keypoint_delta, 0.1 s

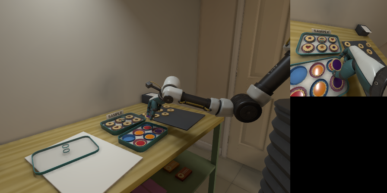R 15 322 800, -33 94 -8, -24 0 97, 29, tips 15 16 124, 15 76 125, 6 44 66, -10 41 59, -21 40 54. Base. Camera 411, -1 26 97, 100 3 0

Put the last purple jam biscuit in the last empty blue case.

R467502461484495512491495484t501507499i500495500m500500500r500499500l500500500 B500500500
